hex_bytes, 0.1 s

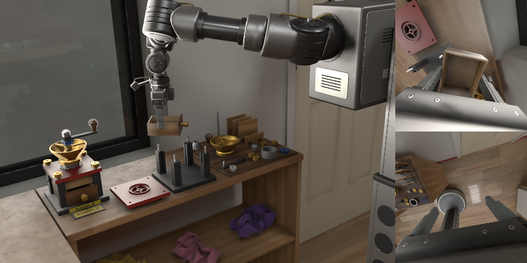R 531 306 1769, 0 100 0, 85 0 52, 110. L -146 489 1450, 0 100 1, 8 -1 100, 83. Base. Camera 674, -2 35 94, 100 5 0

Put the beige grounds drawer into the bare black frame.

80080080080080080000075E77B7ED8107F49A554E800800800
